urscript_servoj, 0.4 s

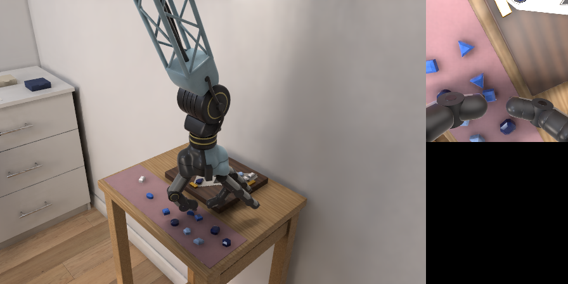R joints -6 43 -6 112 10 25 30, 668 4 913, 1 0 -100, 78 -62 1, 19, tips 0 -22 158, 30 125 157, 0 20 160, -30 123 158. Torso joints 614. Camera 155 -405 1449, 70 53 -48, 61 -79 3
servoj([-0.0963, 0.7530, -0.1119, 1.9569, 0.1831, 0.4320, 0.5169])
rq_move(223)
set_thumb([0.000, -0.022, 0.158])
set_index([0.030, 0.125, 0.157])
set_middle([0.000, 0.020, 0.160])
set_ring([-0.030, 0.123, 0.158])
set_torso([0.614])

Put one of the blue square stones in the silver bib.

servoj([-0.1045, 0.7571, -0.1256, 1.9846, 0.2209, 0.4116, 0.5745])
set_thumb([0.000, -0.023, 0.158])
set_ring([-0.030, 0.125, 0.156])
